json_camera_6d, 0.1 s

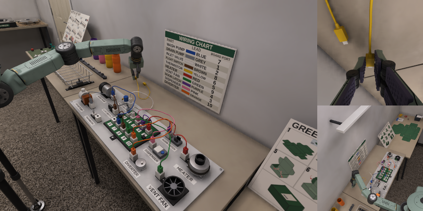R -153 -197 1212, -13 55 82, -96 15 -25, 15. Base. Camera 1450, 3 -82 -57
{"arm": {"position": [-0.153, -0.197, 1.212], "rotation": [0.261, 0.819, -0.510, -0.956, 0.147, -0.253], "gripper": 0.015}, "base": [0.000, 0.000, 0.000]}

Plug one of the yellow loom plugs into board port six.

{"arm": {"position": [-0.153, -0.200, 1.209], "rotation": [0.261, 0.811, -0.523, -0.957, 0.145, -0.253], "gripper": 0.000}, "base": [0.000, 0.000, 0.000]}
